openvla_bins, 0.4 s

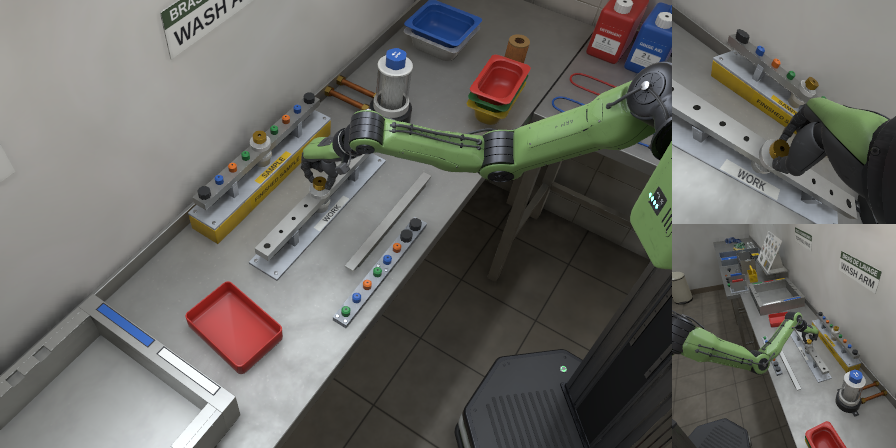R -37 -97 1460, -1 62 79, -83 -44 34, 15, tips 14 25 125, 18 66 125, 6 45 69, -10 42 61. Base. Camera 1183, 1 -62 -79

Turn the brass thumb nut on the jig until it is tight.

128 128 128 128 128 128 55 127 111 131 125 145 132 128 128 128 128 128 128 128 128 128
